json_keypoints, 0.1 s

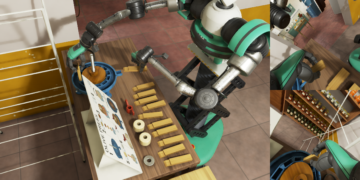R 684 -216 170, 0 0 -100, 98 -18 0, 16, tips 16 31 124, 24 61 126, 7 62 126, -10 43 56, -22 42 51. L 370 -139 108, 6 -9 -99, 38 92 -6, 24, tips 15 -26 124, 24 -65 125, 7 -65 125, -10 -42 56, -22 -42 51. Base. Camera 877 710 1018, -33 -59 -74, -88 47 2
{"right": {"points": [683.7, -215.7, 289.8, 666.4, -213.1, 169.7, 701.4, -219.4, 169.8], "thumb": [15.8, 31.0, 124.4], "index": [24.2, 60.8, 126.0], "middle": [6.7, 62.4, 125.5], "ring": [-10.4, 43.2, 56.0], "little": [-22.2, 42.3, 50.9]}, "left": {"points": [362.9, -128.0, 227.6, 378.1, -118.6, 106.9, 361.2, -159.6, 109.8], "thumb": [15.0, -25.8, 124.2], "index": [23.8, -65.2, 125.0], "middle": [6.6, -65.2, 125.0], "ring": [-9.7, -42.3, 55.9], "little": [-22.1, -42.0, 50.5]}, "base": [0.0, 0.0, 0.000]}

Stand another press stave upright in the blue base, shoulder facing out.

{"right": {"points": [683.8, -215.8, 311.3, 662.8, -212.5, 191.2, 705.5, -220.1, 191.4], "thumb": [15.8, 28.0, 124.4], "index": [24.3, 66.0, 125.9], "middle": [6.7, 66.3, 125.5], "ring": [-10.4, 43.2, 59.0], "little": [-21.2, 40.3, 54.9]}, "left": {"points": [363.7, -109.7, 244.5, 383.2, -118.6, 125.5, 369.9, -144.7, 128.9], "thumb": [16.0, -33.3, 122.4], "index": [23.5, -61.5, 124.2], "middle": [6.4, -61.4, 123.8], "ring": [-9.8, -41.7, 56.4], "little": [-21.5, -41.2, 50.9]}, "base": [0.1, 0.1, 0.000]}
